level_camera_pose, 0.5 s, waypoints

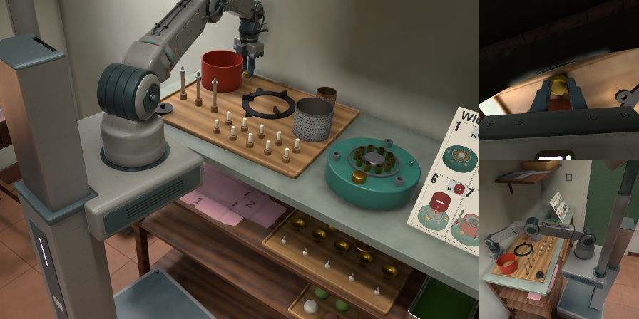R 62 755 1585, 0 100 0, 65 0 -76, 27. Base. Camera 786, 3 59 81, 100 -4 0
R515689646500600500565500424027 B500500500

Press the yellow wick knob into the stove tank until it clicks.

R515681646500600500563500423017
